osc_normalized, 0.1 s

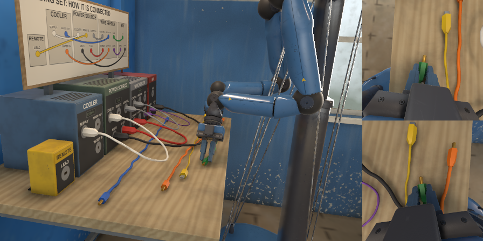R 315 -259 23, 13 -48 -87, -97 -26 0, 19. L 289 277 23, 7 50 -86, 99 -14 0, 19. Base. Camera 219 1269 427, 16 -95 -26, -98 -18 5

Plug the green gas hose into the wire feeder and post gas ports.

[0.000, 0.010, 0.076, 0.000, 0.000, 0.051, 1.00, 0.001, -0.012, 0.076, 0.000, 0.000, -0.051, 0.99, 0.000, 0.000, 0.000]
